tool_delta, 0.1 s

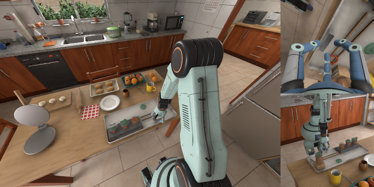R 152 700 388, 0 100 1, -38 -1 93, 42, tips 0 -29 146, 25 15 147, -25 14 146. Base. Camera 763, 0 72 69, 100 0 0

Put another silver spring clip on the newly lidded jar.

R500500502500500500501t500500500i500500500m500500500 B500500500
